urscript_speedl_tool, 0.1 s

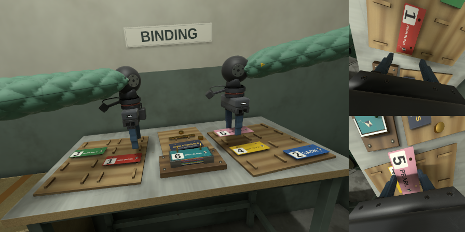R 198 242 561, 0 100 0, -18 0 98, 55. L -153 248 529, 1 100 0, -10 0 99, 69. Camera 331, -2 30 95, 100 7 0

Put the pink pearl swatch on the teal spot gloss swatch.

speedl(in_tool([0.217, -0.065, -0.013, 0.00, -0.01, 0.07]), a=5) # right
rq_move(134) # right
speedl(in_tool([0.200, 0.074, 0.027, 0.00, 0.00, 0.00]), a=5) # left
rq_move(94) # left
